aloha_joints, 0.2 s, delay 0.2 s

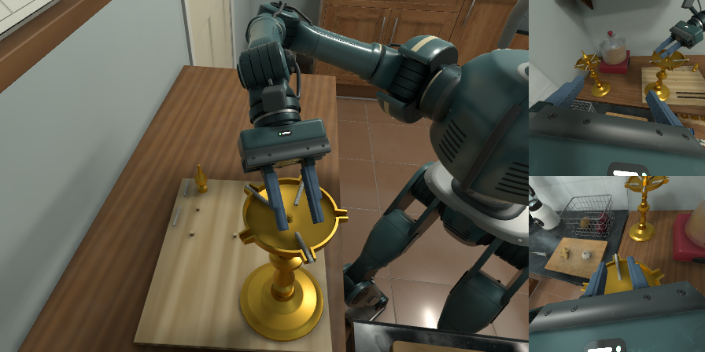R joints 113 47 -94 97 -55 48 -21, 522 -69 306, 32 76 -56, 92 -39 0, 36. L joints 79 63 -16 131 -93 87 13, 385 219 419, 82 -44 -37, -56 -74 -37, 110. Torso joints 319. Base. Camera 740 126 667, -45 -55 -70, -79 62 1
[1.387, 1.101, -0.282, 2.291, -1.616, 1.524, 0.227, 1.00, 1.969, 0.829, -1.632, 1.700, -0.957, 0.839, -0.374, 0.33, 0.319, 0.000, 0.000, 0.000]

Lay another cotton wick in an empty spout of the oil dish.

[1.386, 1.101, -0.281, 2.290, -1.616, 1.523, 0.226, 1.00, 1.989, 0.964, -1.606, 1.649, -0.947, 0.981, -0.423, 0.33, 0.319, 0.000, 0.000, 0.000]
